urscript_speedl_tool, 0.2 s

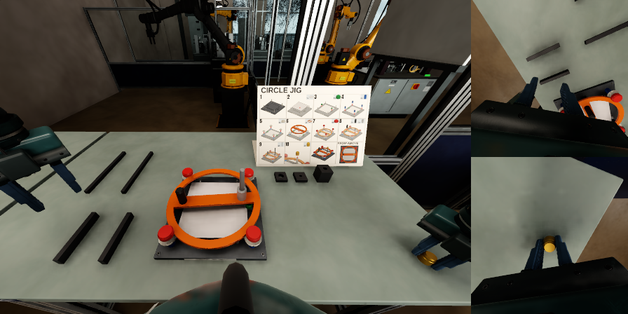R 439 399 141, 0 100 0, 49 0 -87, 23. L -349 246 196, 0 100 0, 61 0 79, 46. Base. Head 0 38. Camera 1264, 0 61 79, 100 0 0

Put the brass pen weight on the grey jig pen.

speedl(in_tool([0.000, 0.000, -0.062, 0.00, 0.00, 0.00]), a=5) # right
rq_move(252) # right
speedl(in_tool([0.000, 0.000, 0.000, 0.00, 0.00, 0.00]), a=5) # left
rq_move(149) # left
set_base([0.000, 0.000, 0.00])
set_head([0.00, 0.00])
